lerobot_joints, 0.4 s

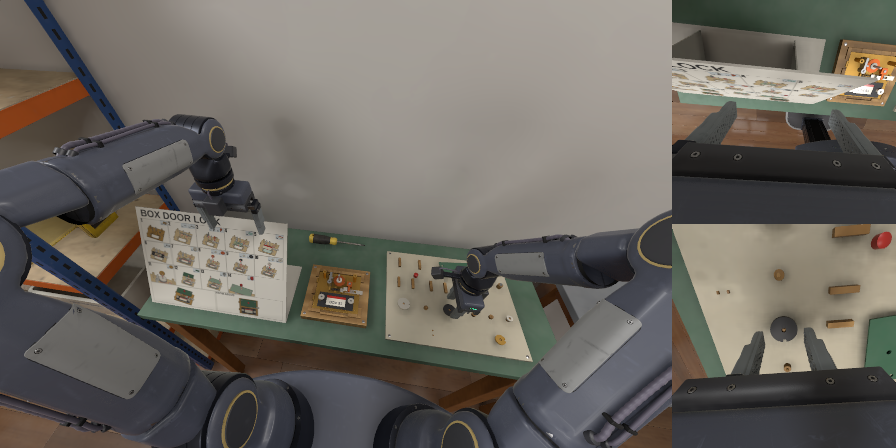R joints 10 31 -2 116 -35 34 -72, 399 -274 910, 0 0 -100, 100 0 0, 46. L joints 1 6 0 97 -21 77 3, 404 299 1152, 0 0 -100, 0 -100 0, 110. Torso joints 578. Base. Camera 51 11 1590, 66 10 -74, 14 -99 0
{"right_j1.pos": 9.5, "right_j2.pos": 30.7, "right_j3.pos": -2.1, "right_j4.pos": 116.1, "right_j5.pos": -34.5, "right_j6.pos": 34.0, "right_j7.pos": -72.3, "right_grip.pos": 42, "left_j1.pos": 1.1, "left_j2.pos": 6.5, "left_j3.pos": 0.0, "left_j4.pos": 96.5, "left_j5.pos": -20.5, "left_j6.pos": 77.4, "left_j7.pos": 3.5, "left_grip.pos": 100, "t1.pos": 577.9, "forward.pos": 0.0, "left.pos": 0.0, "turn_left.pos": 0.0}

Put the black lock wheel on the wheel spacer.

{"right_j1.pos": 9.5, "right_j2.pos": 33.6, "right_j3.pos": -3.3, "right_j4.pos": 116.0, "right_j5.pos": -36.0, "right_j6.pos": 31.1, "right_j7.pos": -71.0, "right_grip.pos": 42, "left_j1.pos": 1.1, "left_j2.pos": 6.5, "left_j3.pos": 0.0, "left_j4.pos": 96.5, "left_j5.pos": -20.5, "left_j6.pos": 77.4, "left_j7.pos": 3.5, "left_grip.pos": 100, "t1.pos": 577.9, "forward.pos": 0.0, "left.pos": 0.0, "turn_left.pos": 0.0}
